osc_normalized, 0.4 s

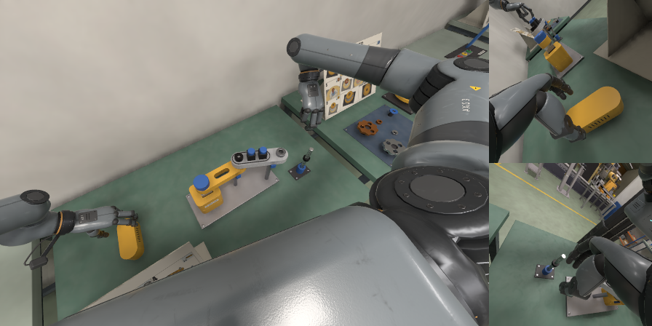R 478 -403 244, 0 0 -100, -98 20 0, 40, tips 17 18 123, 26 75 124, 6 75 124, -13 40 66. L 377 334 88, 0 0 -100, -13 99 0, 76, tips 17 -1 123, 28 -93 125, 6 -93 125, -13 -40 66. Base. Camera 115 -23 709, 49 -18 -85, -34 -94 0

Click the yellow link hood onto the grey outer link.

[0.000, 0.000, 0.000, 0.000, 0.000, 0.000, 0.16, 0.000, 0.000, 0.000, 0.000, 0.000, 0.000, 0.000, 0.000, 0.000, 0.000, 0.000, 0.000, 0.000, -0.001, -0.015, 0.000, 0.000, 0.000, -0.59, 0.000, 0.000, 0.000, 0.000, 0.000, 0.000, 0.000, 0.000, 0.000, 0.000, 0.000, 0.000, 0.000, 0.000, 0.000]
